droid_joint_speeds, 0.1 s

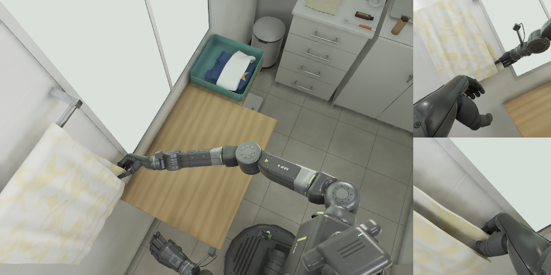R joints 71 10 -85 35 45 12 118, 756 1 278, 34 93 -11, 94 -35 0, 1, tips 15 39 125, 21 56 126, 4 54 125, -13 53 122, -28 55 109. L joints 11 35 -37 121 -22 -43 69, 491 126 201, 65 -27 -71, -74 -3 -67, 49, tips 15 -15 124, 21 -79 125, 4 -79 126, -13 -80 122, -27 -81 109. Torso joints 390. Base. Camera 257 109 1405, 21 -33 -92, -89 -46 -4

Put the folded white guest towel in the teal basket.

[-0.04, 0.04, 0.08, 0.07, 0.00, -0.03, -0.08, 0.93, -0.002, 0.018, 0.004, 0.005, -0.022, -0.004, 0.003, -0.016, 0.004, 0.000, -0.023, 0.000, 0.005, -0.023, 0.000, 0.00, 0.00, 0.00, 0.00, 0.00, 0.00, 0.00, 0.49, 0.000, 0.000, 0.000, 0.000, 0.000, 0.000, 0.000, 0.000, 0.000, 0.000, 0.000, 0.000, 0.000, 0.000, 0.000, 0.000, 0.000, 0.000, 0.00]
